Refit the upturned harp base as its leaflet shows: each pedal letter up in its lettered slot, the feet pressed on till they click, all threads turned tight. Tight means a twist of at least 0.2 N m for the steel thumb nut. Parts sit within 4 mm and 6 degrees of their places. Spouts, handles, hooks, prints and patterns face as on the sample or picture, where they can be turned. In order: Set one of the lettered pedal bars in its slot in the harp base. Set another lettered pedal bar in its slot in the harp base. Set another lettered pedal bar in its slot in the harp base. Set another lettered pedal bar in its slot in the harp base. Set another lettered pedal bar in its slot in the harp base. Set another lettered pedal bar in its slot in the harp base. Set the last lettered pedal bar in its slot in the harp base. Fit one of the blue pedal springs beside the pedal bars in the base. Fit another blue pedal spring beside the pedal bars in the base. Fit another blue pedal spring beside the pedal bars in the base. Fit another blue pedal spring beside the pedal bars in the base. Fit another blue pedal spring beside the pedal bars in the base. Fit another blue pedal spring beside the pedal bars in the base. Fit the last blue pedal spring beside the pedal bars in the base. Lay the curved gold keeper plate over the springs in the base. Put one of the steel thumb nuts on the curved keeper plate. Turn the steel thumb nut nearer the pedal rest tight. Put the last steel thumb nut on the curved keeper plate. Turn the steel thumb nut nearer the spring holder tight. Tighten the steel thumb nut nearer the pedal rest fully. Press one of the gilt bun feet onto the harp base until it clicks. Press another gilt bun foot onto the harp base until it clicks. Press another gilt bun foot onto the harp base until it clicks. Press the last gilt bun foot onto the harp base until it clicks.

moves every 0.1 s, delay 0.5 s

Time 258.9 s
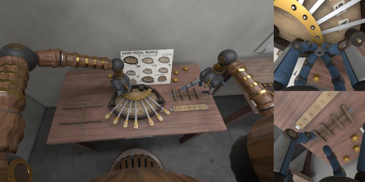C558 R616683372500600500490499599038t500471679i643500660m500528679r354500658e651625273 L473705379500600500475500403022t500521678i520500679m500479678r479500678e390584339 E496558

hold
hold
Lt500494498i490501495m502509496r509499496
Lt500498500i497500499m500503499r503500499
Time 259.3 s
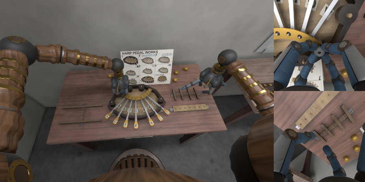C558 R616683372500600500490500599038t500471679i643500660m500528679r354500658e651625273 L473705379500600500422500437022t500521678i520500679m500479678r479500678e393578341 E496558

Lt500501500i501500500m500499500r499500500
Lt500501499i501500500m500499500r499500500
Lt500502499i502500499m500498499r498500499
Lt500502499i502500499m500498499r498500499
Lt500502500m500498500r498500500
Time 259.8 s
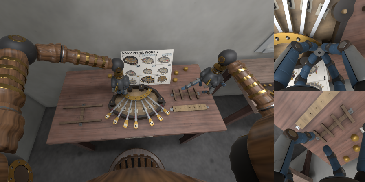C558 R616683372500600500490500599038t500471679i643500660m500528679r354500658e651625273 L473705379500600500417500444023t500521679i521500679m500479678r478500678e393578341 E496558

Lt500501500m500498500
L499499499500498500500t500501500i503500500
L499499499500488500500r499500500
L499500498500476500500t500501500m500499500e499510498
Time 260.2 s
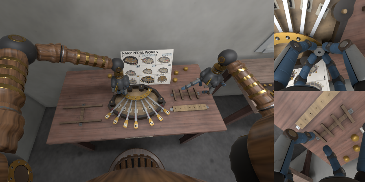C558 R616683372500600500490499599038t500471679i643500660m500528679r354500658e651625273 L473705379500600500418500443027t500523678i523500679m500477678r477500678e393578341 E496558

L499500498500463500500t500501501m500499501e492524492
L499500499500455500500
L499500499500452500500e495519493
L499499499501451500500
L500500498501451500500
